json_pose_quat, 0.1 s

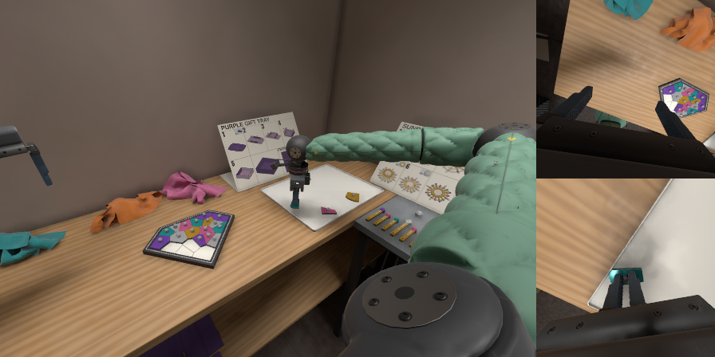R 529 -672 53, 0 0 -100, 59 -81 0, 11. L 788 -9 295, 0 0 -100, 0 -100 0, 110. Base. Camera 121 -72 551, 59 -64 -49, -74 -68 0
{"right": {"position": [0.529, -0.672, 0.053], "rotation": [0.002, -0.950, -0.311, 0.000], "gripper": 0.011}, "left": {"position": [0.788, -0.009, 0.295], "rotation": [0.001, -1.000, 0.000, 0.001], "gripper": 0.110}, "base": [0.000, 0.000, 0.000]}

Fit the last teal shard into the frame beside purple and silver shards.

{"right": {"position": [0.545, -0.628, 0.064], "rotation": [0.003, -0.981, -0.193, 0.000], "gripper": 0.000}, "left": {"position": [0.788, -0.010, 0.295]}, "base": [0.000, 0.000, -0.001]}
